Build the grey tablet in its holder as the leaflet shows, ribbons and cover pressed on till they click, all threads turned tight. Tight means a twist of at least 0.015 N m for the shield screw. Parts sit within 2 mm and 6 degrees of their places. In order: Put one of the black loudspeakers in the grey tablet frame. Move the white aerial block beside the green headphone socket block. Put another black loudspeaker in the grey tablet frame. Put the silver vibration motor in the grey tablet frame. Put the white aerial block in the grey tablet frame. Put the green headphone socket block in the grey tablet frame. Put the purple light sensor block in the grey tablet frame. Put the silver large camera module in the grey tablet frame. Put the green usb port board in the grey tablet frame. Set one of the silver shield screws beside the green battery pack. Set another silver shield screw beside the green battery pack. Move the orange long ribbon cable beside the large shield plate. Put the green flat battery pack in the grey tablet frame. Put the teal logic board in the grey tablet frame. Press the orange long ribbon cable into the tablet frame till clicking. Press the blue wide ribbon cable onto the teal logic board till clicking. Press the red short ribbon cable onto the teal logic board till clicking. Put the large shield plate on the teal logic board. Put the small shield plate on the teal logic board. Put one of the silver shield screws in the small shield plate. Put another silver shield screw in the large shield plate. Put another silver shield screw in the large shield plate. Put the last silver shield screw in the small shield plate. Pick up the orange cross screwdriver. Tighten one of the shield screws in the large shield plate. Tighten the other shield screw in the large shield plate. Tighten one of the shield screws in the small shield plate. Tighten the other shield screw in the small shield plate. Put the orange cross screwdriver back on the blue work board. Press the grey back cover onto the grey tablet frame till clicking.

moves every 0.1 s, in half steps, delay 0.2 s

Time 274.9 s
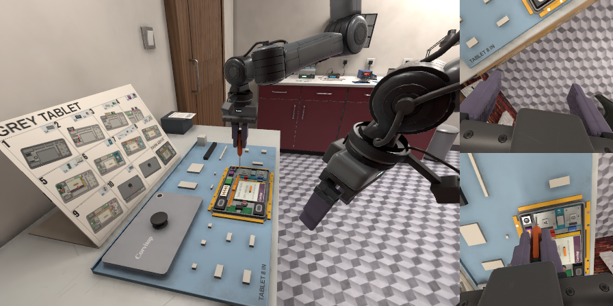C528 R504577401500600500595500468016e579503424 L537571323484596523582500557093e614470279

R500502500500536500500
hold
hold
R500494500500480500500e500506526
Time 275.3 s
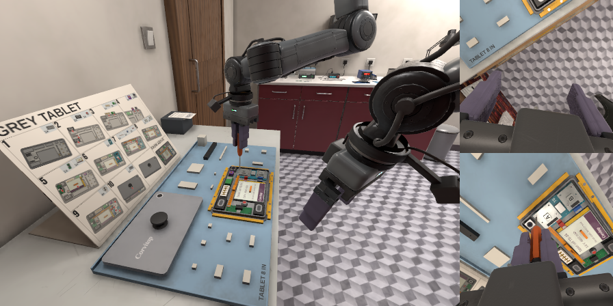C528 R504577401500600500570500429016e579502417 L537571323484596523582500557093e614470279

R498488500500454500500
R496490500498422500500
R498498500498398500500
R500500500500386500500
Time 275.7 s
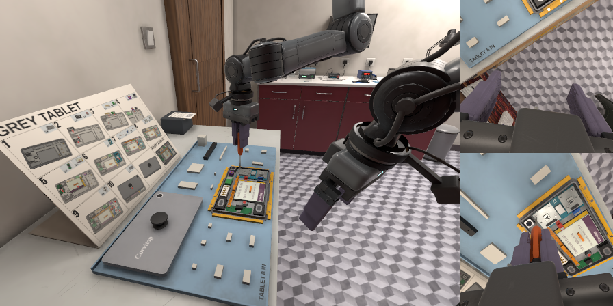C528 R504575401500600501580500440016e578503423 L537571323484596523582500557093e614470279

R500500500500384500500
R498500500498386500500
R500498500498386500500
R500500500500386500500
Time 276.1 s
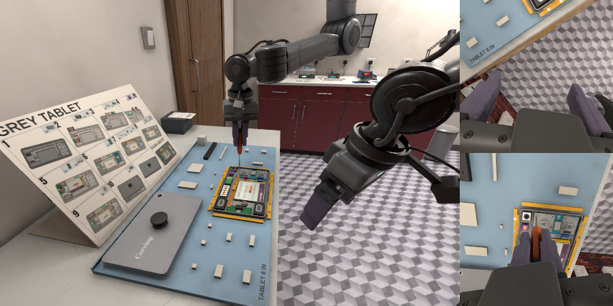C528 R503575401500600501598500519016e579504435 L537571323484596523582500557093e614470279

R500500498500386500500
R500500498498386500500
R500500498498386500500
R500500500500386500500
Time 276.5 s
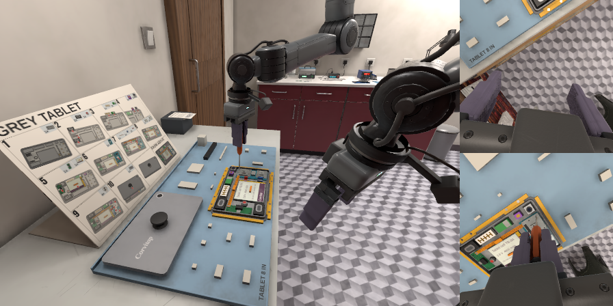C528 R503575401500600500548500588016e580503441 L537571323484596523582500557093e614470279

R498498500500384500500
R500498498500386500500
R502500498500386500500
R502502500500384500500
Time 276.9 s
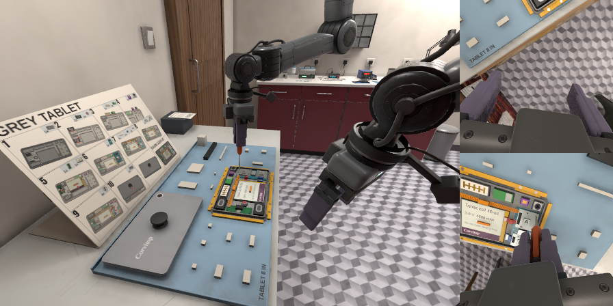C528 R503575400500600500463500593016e581503444 L537571323484596523582500557093e614470279

R500500500500386498500
R500500500500386498500
R500500498500384500500
R502500500500386500500
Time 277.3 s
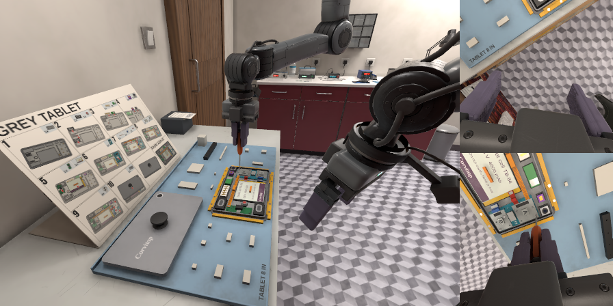C528 R504575400500600500405500531016e578503446 L537571323484596523582500557093e614470279

R502500500500386500500
R500500500500386498500
R500500502500386498500
R500500500498386500500
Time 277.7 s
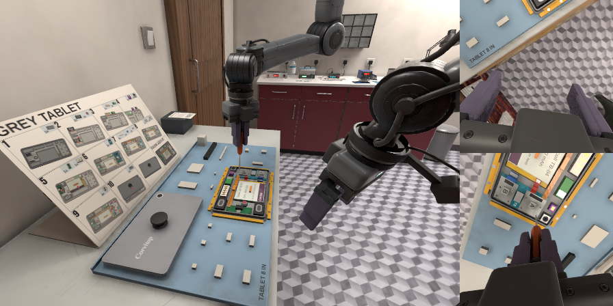C528 R504575400499600500416500446016e572503449 L537571323484596523582500557093e614470279

R500500500500384500500
R500500502500386498500e436492530
R500500500500386498500
R500500500500386500500e437480538
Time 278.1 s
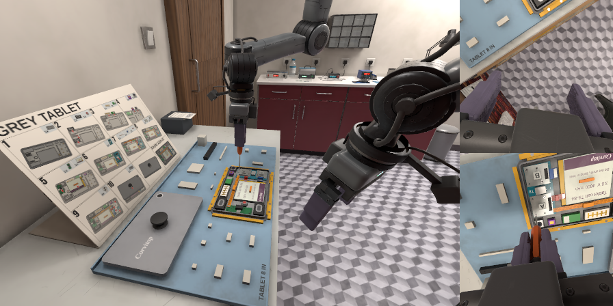C528 R504575401499600500489500401016e561503454 L537571323484596523582500557093e614470279

R500500502500394500500
R500500500500434498500
hold
R502500498
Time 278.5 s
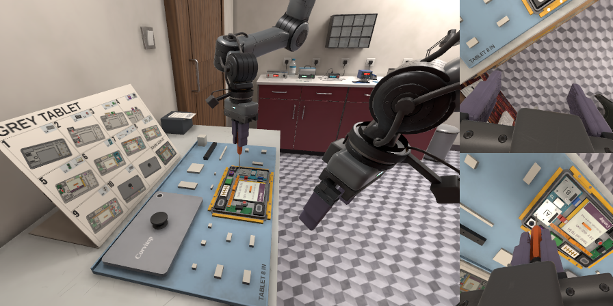C528 R504575401499600500568500426016e548499462 L537571323484596523582500557093e614470279

hold
hold
R500504500500504500500
R502508498500510500500
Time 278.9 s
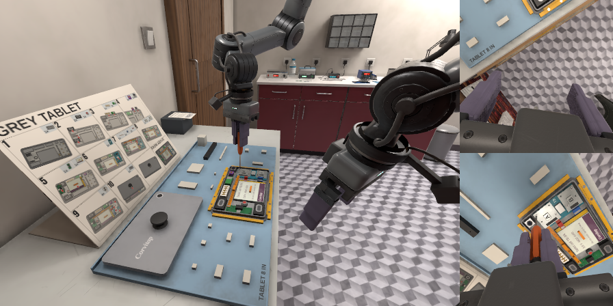C528 R504575401500600500575500433016e546498463 L537571323484596523582500557093e614470279

R502508498500524500500
R500506498500542500500
R500506500500568500500e543514482
R500506500500586502500
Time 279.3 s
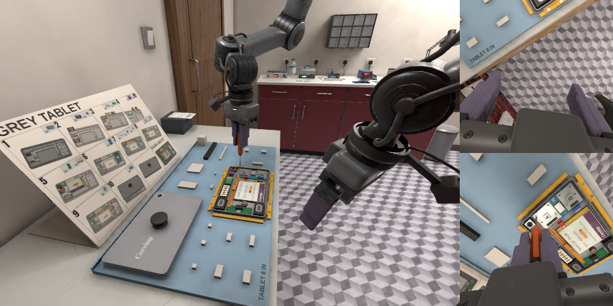C528 R504576401500600500568500427016e547499462 L537571323484596523582500557093e614470279

R502504500500594502500
R502504500500596500500e559516469
R502504500498596500500
R502504500498596500500
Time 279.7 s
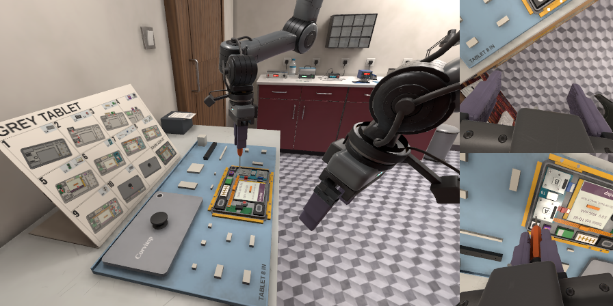C528 R504576400500600500515500401016e557502457 L537571323484596523582500557093e614470279

R502504500500596498500
R500504498500596498500
R502504500500596498500
R502504500498596500500
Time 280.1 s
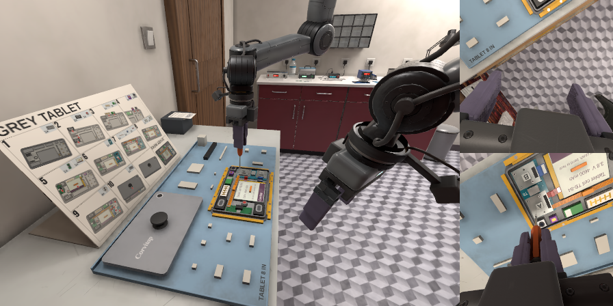C528 R504576400500600500446500416016e568504451 L537571323484596523582500557093e614470279

R502504500498596500500
R502504500498596500500
R502504498500596498500
R500504498500596498500
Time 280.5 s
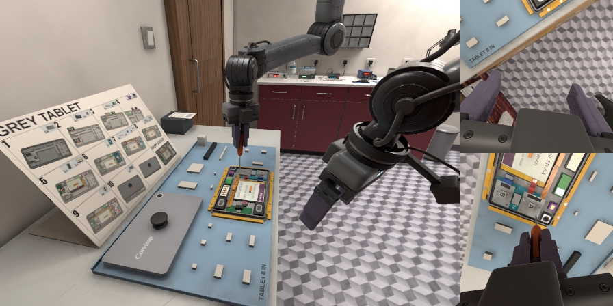C528 R504577400499600500404500473016e575503449 L537571323484596523582500557093e614470279

R502504500498596500500
R502504500498594500500
R502502500498582500500
R500502498500564500500
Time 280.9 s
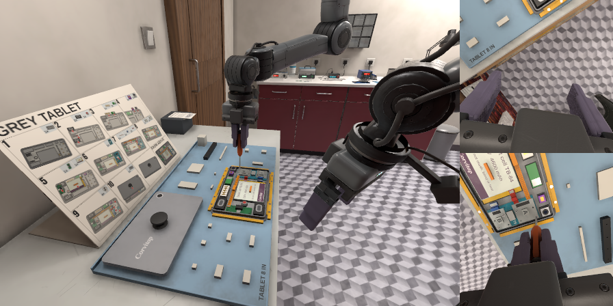C528 R504577400500600500410500544016e579503447 L537571323484596523582500557093e614470279

R500502498500536500500
hold
R500502500498504500500
hold
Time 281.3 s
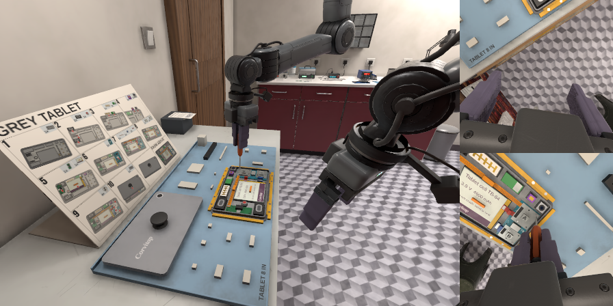C528 R504577400500600501440499580016e580503445 L537571323484596523582500557093e614470279

hold
R500502498500520500496
R500502498500542500509
R500502500500566500500
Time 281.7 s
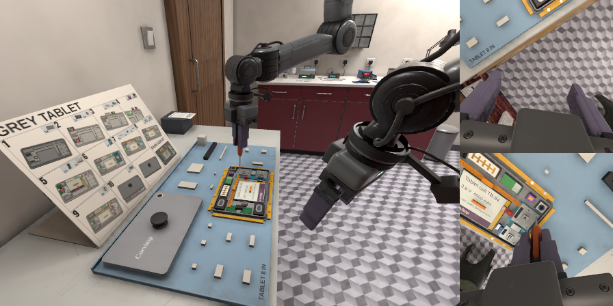C528 R504577400500600500441500581016e581503445 L537571323484596523582500557093e614470279

R500502500498586500500
R500502500498596500500
R500502500500598500500
R500502498500598500500
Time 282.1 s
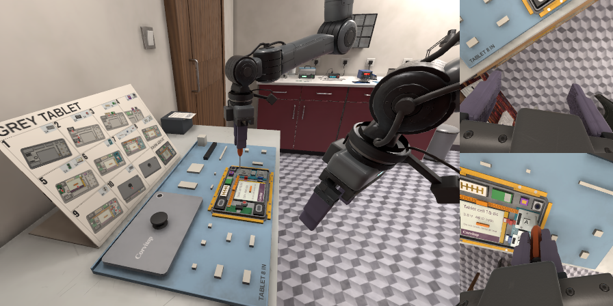C528 R504577400500600500484500599016e581503443 L537571323484596523582500557093e614470279

R500502500500594500500
R502502500500582500500
R502502500500566500509
R500502500500536500500
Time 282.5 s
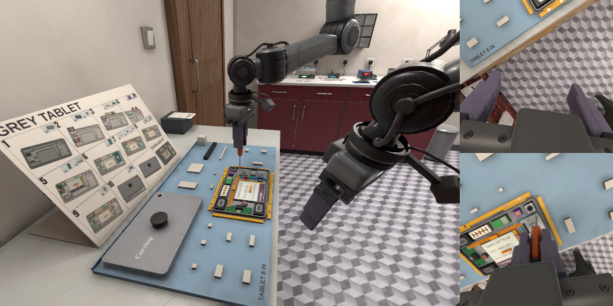C528 R504577400500600500554500584017e581504439 L537571323484596523582500557093e614470279

R500500500500512500500
hold
hold
R500500500500544500500
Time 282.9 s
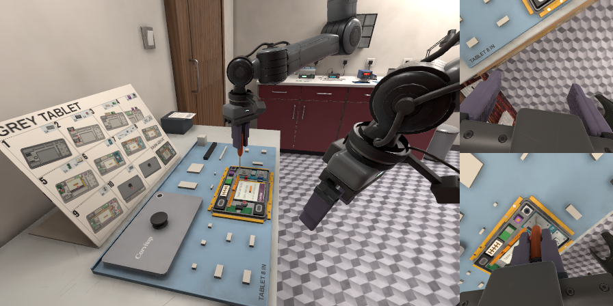C528 R504577400500600500577500563017e581504437 L537571323484596523582500557093e614470279

R500500500500574500500
R500496500500512500500
R500490500500430500500
R502488500500392500500
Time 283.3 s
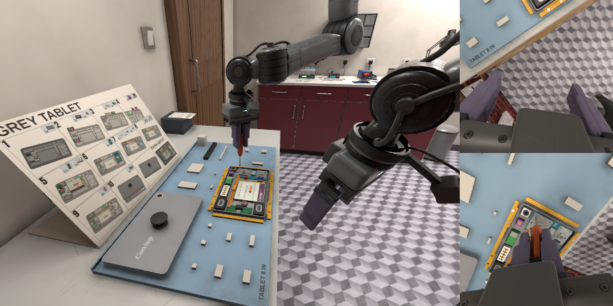C528 R504577400500600500592500539016e581504433 L537571323484596523582500557093e614470279

R507490491500386500500
R513494485500386500500
R515496483500386500500
R515498483498388500500
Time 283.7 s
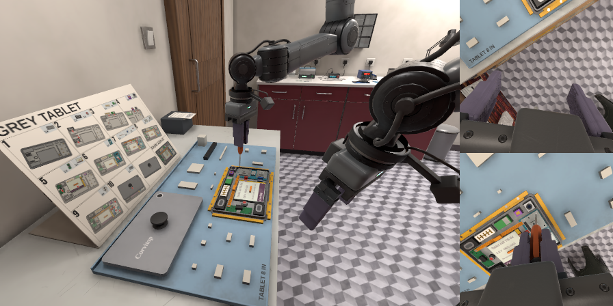C528 R504575399500600500547500588016e581503441 L537571323484596523582500557093e614470279

R515500485498388498500
R517500484500388498500
R513500485500388500500
R509502489500388500500
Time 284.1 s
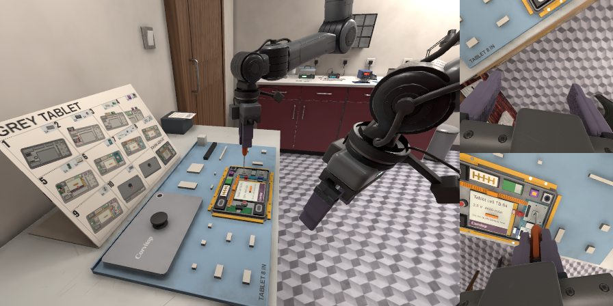C528 R508574396500600500463500593016e582503446 L537571323484596523582500557093e614470279

R507504491500396500500
R504504496500436500500
R502502498500478500500
hold
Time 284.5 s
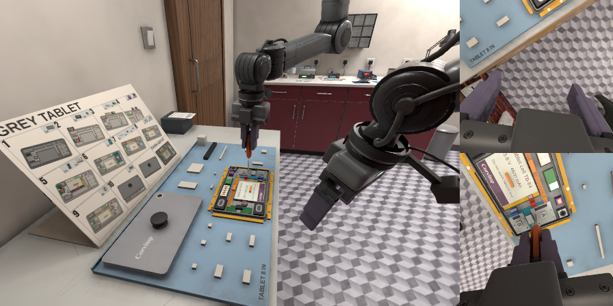C528 R510575393500600500406500534016e579503449 L537571323484596523582500557093e614470279

hold
R498498504500458498508
R499498506500420498500
R500500504498442500500
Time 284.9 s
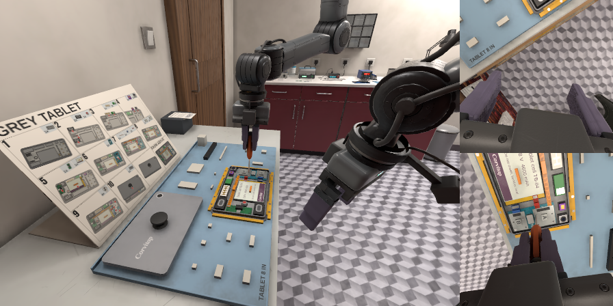C528 R510575393500600500403500525016e579503449 L537571323484596523582500557093e614470279

hold
R502500500500498500500
hold
hold
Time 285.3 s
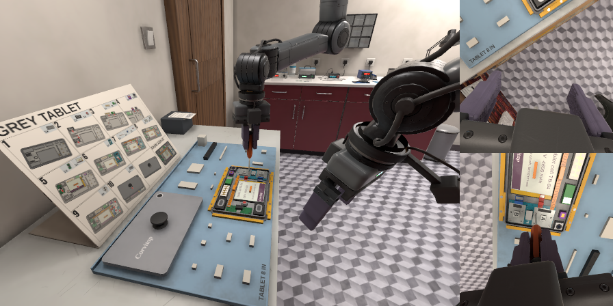C528 R511575394500600500401500486016e578503449 L537571323484596523582500557093e614470279

hold
R500504500500498500500
R500508500500500500500
R500510502500518500500
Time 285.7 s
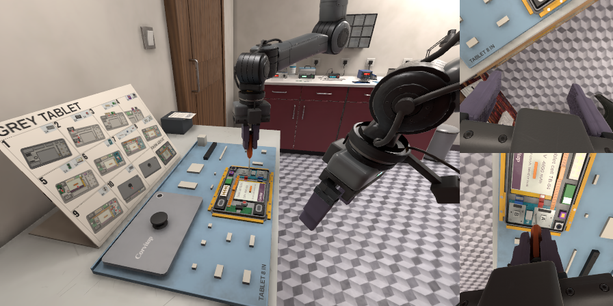C528 R510575394500600500401500486016e578503449 L537571323484596523582500557093e614470279

R500506500500542500500
R502502498500568500500
R502502498500586500500
R502502498500594500500
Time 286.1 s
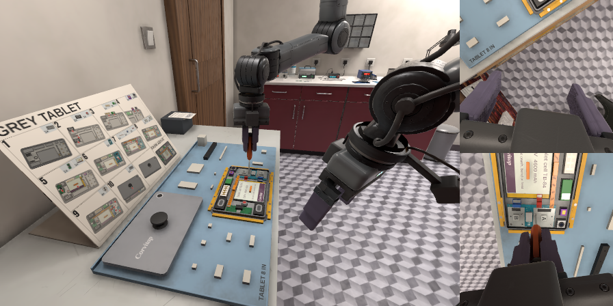C528 R510576394500600500400500508016e578503449 L537571323484596523582500557093e614470279

R500502498500598500500
R500502498500598500500
R498502498500598500500
R498502498500598500500
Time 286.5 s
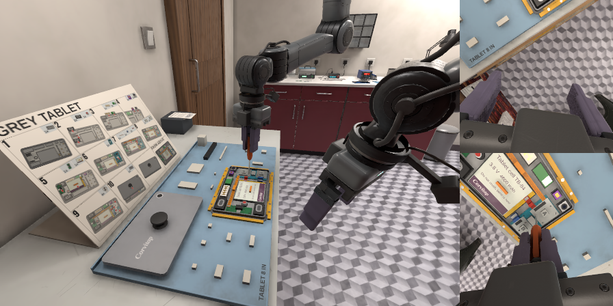C528 R511576393500600500430500572016e581503448 L537571323484596523582500557093e614470279

R498502498500598502500
R498502500500596502500
R498502500500596502500
R498502500500598500500
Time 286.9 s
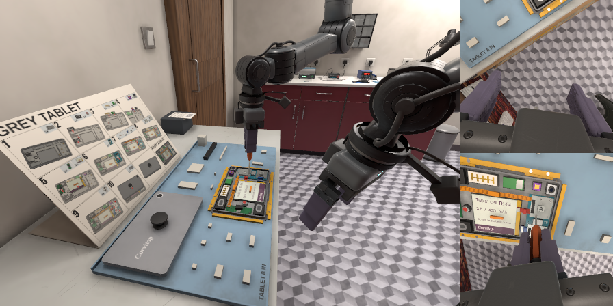C528 R511576393500600500497500600016e581503445 L537571323484596523582500557093e614470279

R498502500498598500500
R500502500500598500500e501502464
R500502500500594500500
R500502500500582500500
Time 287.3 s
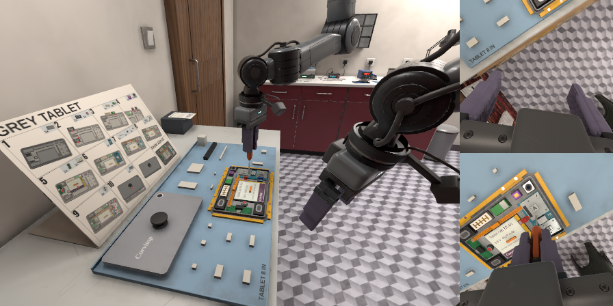C528 R510576393500600500566500575016e582503440 L537571323484596523582500557093e614470279

R500502500500566500500
R500502500500538500500
hold
hold
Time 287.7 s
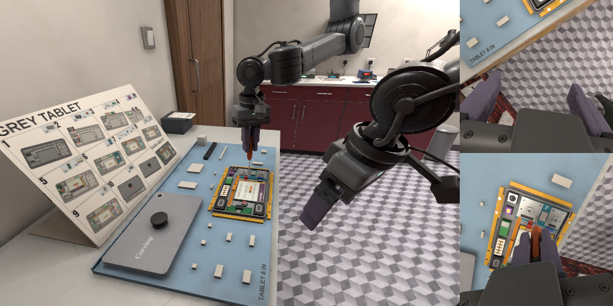C528 R510576393500600500596500528016e582503433 L537571323484596523582500557093e614470279

R500494500500478500500
R498488500500454500500
R496490500500426500500
R498498498500404500500
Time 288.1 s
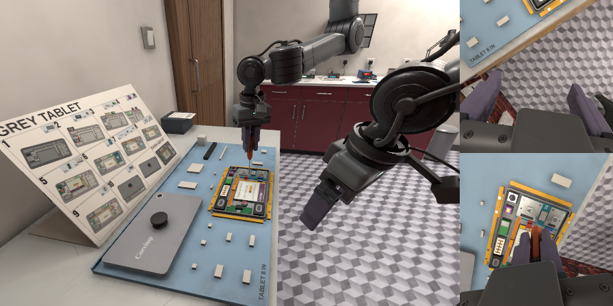C528 R511576393500600500593500536016e581504434 L537571323484596523582500557093e614470279

R500500498500394500500
R500500498500390500500
R500498500498390500500
R500498500498392498500
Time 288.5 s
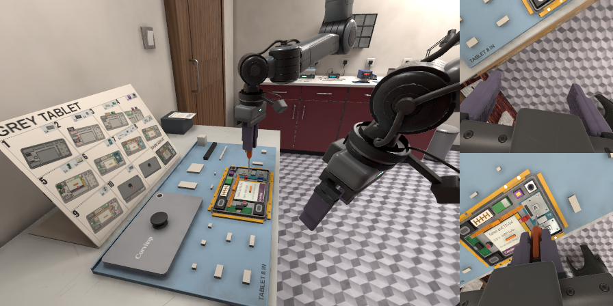C528 R510575393500600501545500589016e580503442 L537571323484596523582500557093e614470279

R502500498500392498500
R500500498500392500500
R500500500500392500500
R502500500500392500500
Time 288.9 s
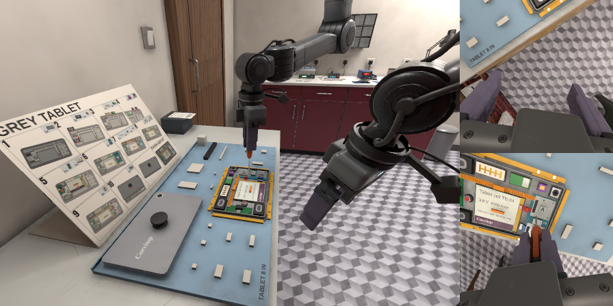C528 R510575393500600500464500593016e581503446 L537571323484596523582500557093e614470279

R500500500500392500500
R500500500500390500500
R500500500500392500500
R502500500500392498500
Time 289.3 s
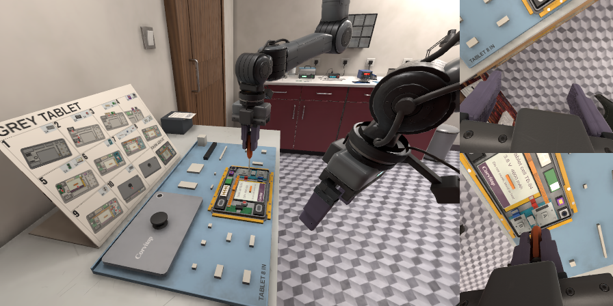C528 R510575393500600500407500536016e580503448 L537571323484596523582500557093e614470279

R502500500500390498500
R500500500500390500500
R500500502500392500500
R500500502500392498500
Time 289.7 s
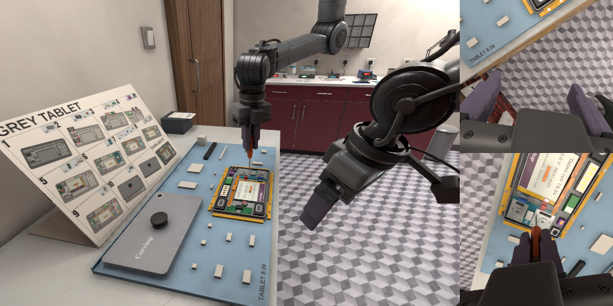C528 R511575393500600500411500454016e577503449 L537571323484596523582500557093e614470279

R500500500500392498500
R500500500500392500500
R500500502500390500500e459498512
R500500502500398498500
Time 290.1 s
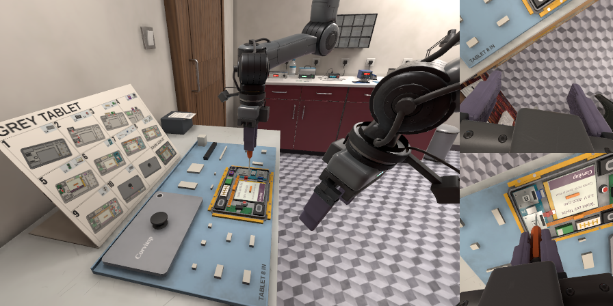C528 R511575393500600500474500403016e570504450 L537571323484596523582500557093e614470279

R502500500500440498500
R500500500500480500500
hold
hold
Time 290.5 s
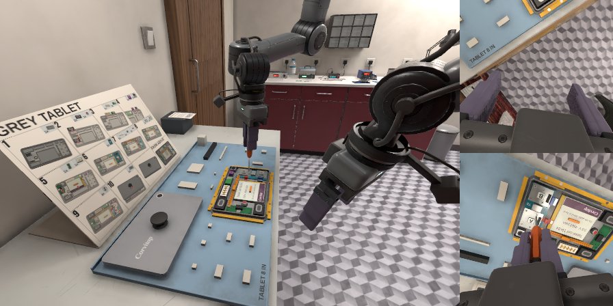C528 R511575393500600500533500406016e561503453 L537571323484596523582500557093e614470279

R498500498500472500500
R498500498500444500500
R496500498500434500500
R498500498500438498500e461492512
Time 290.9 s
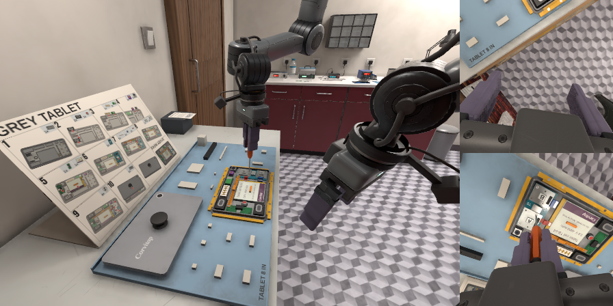C528 R511575393500600500547501412016e559503454 L537571323484596523582500557093e614470279

R498500500500462498500
hold
R502500500500498500500
hold
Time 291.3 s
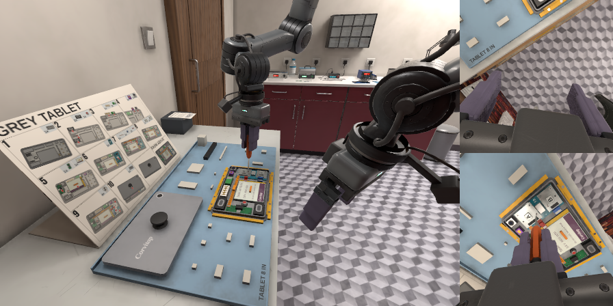C528 R510575393500600500575500434016e551501457 L537571323484596523582500557093e614470279

R500500498500506500500
R500500500500532500500
R502500500500558500500
R504500500500568500500e549510482
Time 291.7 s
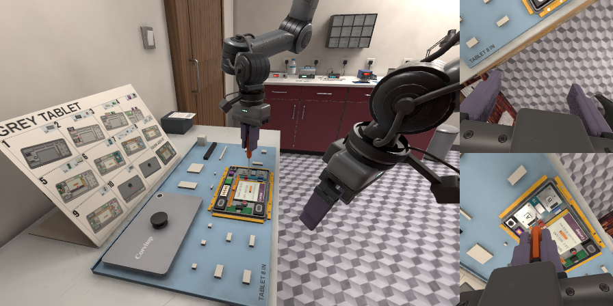C528 R510575393500600500572500431016e551501457 L537571323484596523582500557093e614470279

R502500500500566502500
R502500500500542502500
hold
hold
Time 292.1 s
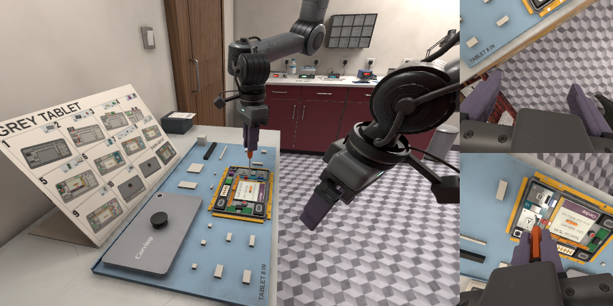C528 R511575393500600500532500405016e560503453 L537571323484596523582500557093e614470279

hold
R498504500500506500500
R498508502500514500500
R500508500500528500500
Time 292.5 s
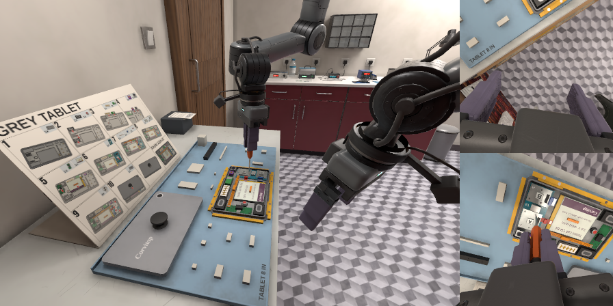C528 R511575393500600500530500404016e561503454 L537571323484596523582500557093e614470279

R502506498500544500500
R502504498500568500500
R500504498498586498500
R502504498498594500500
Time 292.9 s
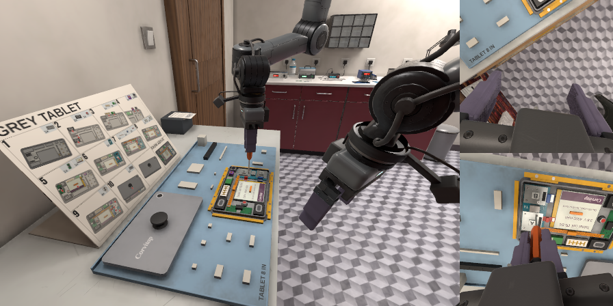C528 R510576393500600501503501400016e563503453 L537571323484596523582500557093e614470279

R502504498498598500500
R500504498498598500500
R500504498498596500500
R500502498500596500500
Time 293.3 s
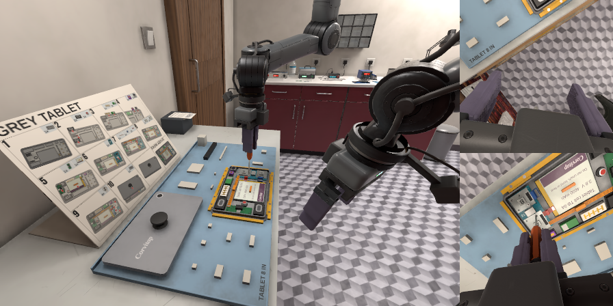C528 R510576393500600500436500423016e571503451 L537571323484596523582500557093e614470279

R500502500500598502500
R500502500500598502500
R500502500500596500500
R500500500498596500500
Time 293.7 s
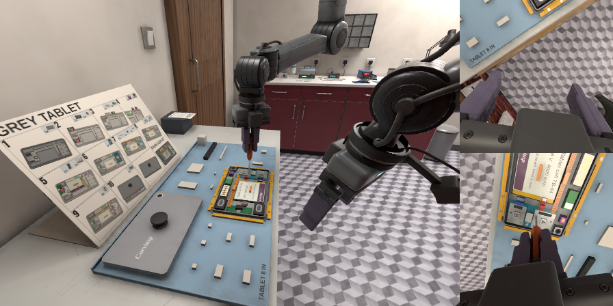C528 R510576393500600500401500487016e577503449 L537571323484596523582500557093e614470279

R500500500500596500500
R500500500500596500500
R500500500500596500500
R500500500500596500500
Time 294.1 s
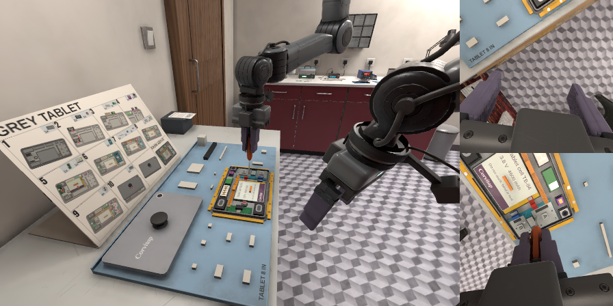C528 R510577393500600500418500557016e580503448 L537571323484596523582500557093e614470279

R500500500500594500500
R500500500500594500500
R500500500498596500500
R500500498500596500500
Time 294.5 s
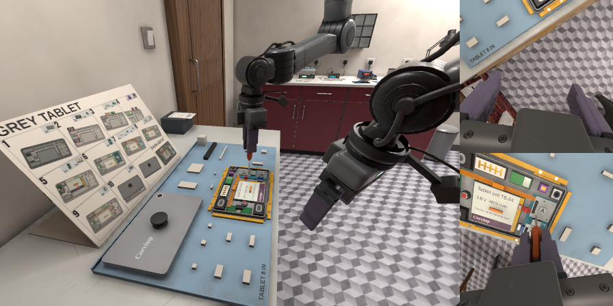C528 R510577393500600500477500597016e581503446 L537571323484596523582500557093e614470279

R500500498500594500500
R500500500500594500500
R500500500500596500500e500502460
R500500500500596500500
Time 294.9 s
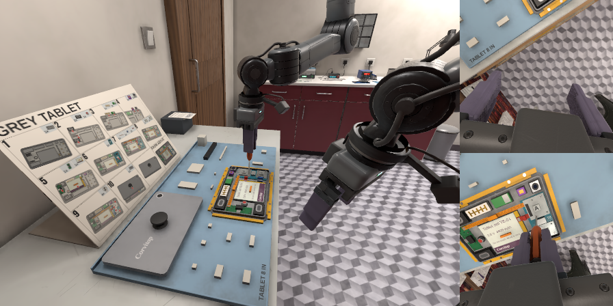C528 R510577393500600500549500587016e582503441 L537571323484596523582500557093e614470279

R500500498500592500500
R500500500500580500500
R500500500500564500500
R500500500500536500500
